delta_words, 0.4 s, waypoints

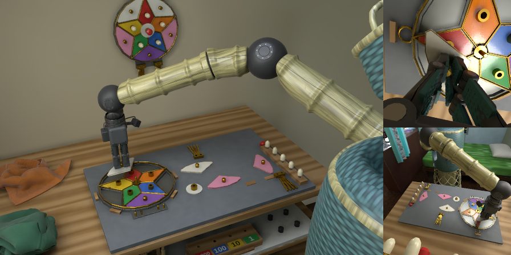R -257 756 1124, 1 100 -2, 32 -2 -95, 7. Camera 1626, -1 49 87, 100 3 0

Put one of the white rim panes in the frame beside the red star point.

R left 33 down 11 away 11 ccw 2 tipleft 1 close 7
